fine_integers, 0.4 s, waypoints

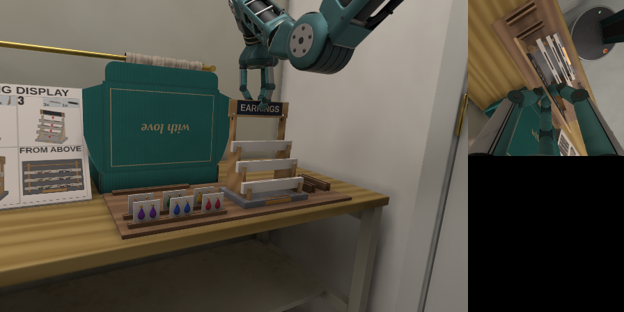R 593 -5 244, -7 -7 -99, -62 79 -2, 0, tips 0 -4 151, 10 6 152, -6 4 152. Base. Camera -99 390 254, 89 -42 -19, -42 -90 6
59312,-476,24357,9919,-28861,741,0,0,-448,15132,1005,580,15215,-613,354,15164,0,0,0

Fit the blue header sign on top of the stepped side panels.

59329,-462,22516,9921,-28857,738,2630,0,1776,13619,-1915,-1131,12899,2100,-1254,12851,0,0,1
